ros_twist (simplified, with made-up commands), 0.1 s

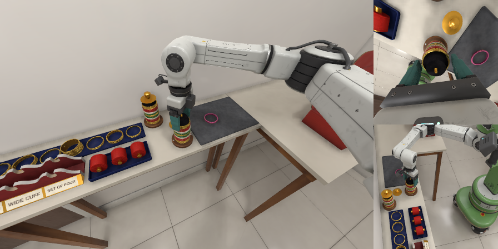R 802 -82 1018, 0 -1 -100, 41 -91 1, 75. Base. Camera 504 143 1376, 53 -45 -72, -64 -77 0

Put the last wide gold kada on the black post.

twist: {linear: {x: 0.002, y: 0.001, z: -0.008}, angular: {x: 0.00, y: 0.00, z: 0.00}}
gripper: {position: 0.078}
cmd_vel: {linear: {x: 0.000, y: 0.000}, angular: {z: 0.00}}
